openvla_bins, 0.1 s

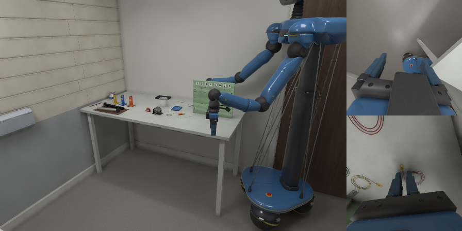R 373 -111 2226, 9 97 24, 85 -20 49, 16. L 245 90 1384, 2 93 36, 9 -36 93, 94. Base. Camera 716, -2 -93 -36

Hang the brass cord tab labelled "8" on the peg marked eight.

128 129 128 128 128 128 43 128 128 128 128 128 128 255 128 128 128
